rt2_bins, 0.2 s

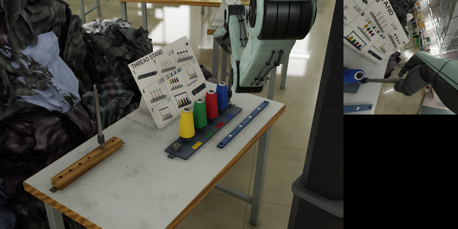R 606 -574 1041, -11 -50 -86, 97 -22 1, 11, tips 20 35 149, 21 77 150, 8 52 90, -13 49 80. Camera -336 761 1695, 60 -62 -51, -72 -69 -1

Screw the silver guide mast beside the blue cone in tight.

0 128 129 127 100 134 140 230 128 128 128 128 128 128 128 128 128 128 128 128
